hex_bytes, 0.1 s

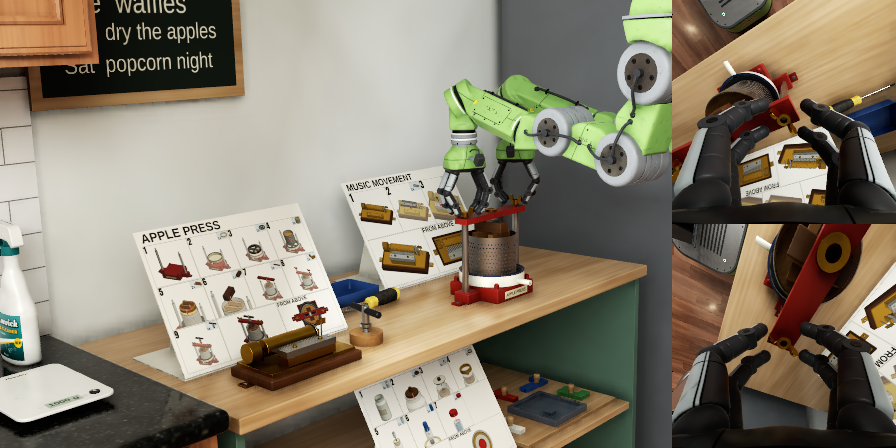R 430 367 2202, 0 100 0, -95 0 31, 35, tips 18 -25 147, 18 25 146, -18 26 146, -18 -25 147. L 285 367 2063, 0 100 0, -96 0 -27, 34, tips 19 25 147, 18 -25 146, -18 -25 147, -18 25 147. Base. Camera 592, -1 19 98, 100 4 0

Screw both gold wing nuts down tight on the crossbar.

8008008007FB80151FB948008008008008008008008008008008008008008008007FE7FE51BBA6800800800800800800800800800800800800800800800
